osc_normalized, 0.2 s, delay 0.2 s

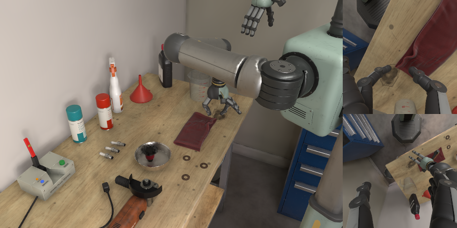R 431 -156 1339, 0 0 -100, 0 100 0, 126, tips 0 -75 145, 23 74 147, 0 74 147, -23 74 147. L 466 19 971, 1 -1 -100, 59 81 0, 38, tips 0 29 145, 23 -103 129, 0 -27 147, -23 -102 129. Camera -301 899 1780, 63 -51 -58, -63 -78 0

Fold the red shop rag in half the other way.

[0.000, 0.000, 0.000, 0.000, 0.000, 0.000, -1.00, 0.000, 0.000, 0.000, 0.000, 0.000, 0.000, 0.000, 0.000, 0.000, 0.000, 0.000, 0.000, 0.040, 0.004, 0.001, -0.005, 0.007, 0.207, 0.40, 0.000, 0.000, 0.000, 0.000, 0.000, 0.000, 0.000, 0.000, 0.000, 0.000, 0.000, 0.000]
